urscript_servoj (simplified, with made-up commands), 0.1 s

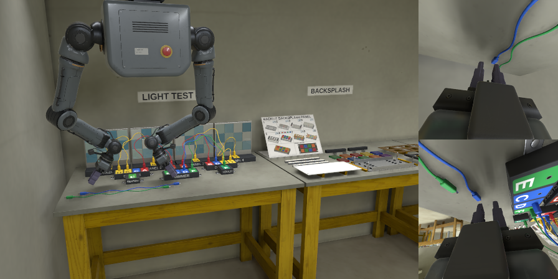R joints 6 9 -43 69 -45 -98 16, 262 -161 55, -17 -51 -84, 95 -32 1, 22. L joints 12 21 -54 72 -41 -91 0, 316 256 58, -1 60 -80, -100 -3 0, 22. Torso joints 750. Base. Camera -1308 265 595, 91 -37 -21, -38 -93 -2
right: servoj([0.0987, 0.1605, -0.7579, 1.2124, -0.7876, -1.7080, 0.2757])
right: rq_move(196)
left: servoj([0.2130, 0.3748, -0.9357, 1.2573, -0.7072, -1.5919, -0.0055])
left: rq_move(196)
set_torso([0.750])
set_base([0.000, 0.000, 0.0000])

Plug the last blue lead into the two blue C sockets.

right: servoj([0.1538, 0.1295, -0.9376, 1.0934, -0.7653, -1.7417, 0.2872])
left: servoj([0.2617, 0.4007, -1.1161, 1.2011, -0.6678, -1.6023, 0.0271])
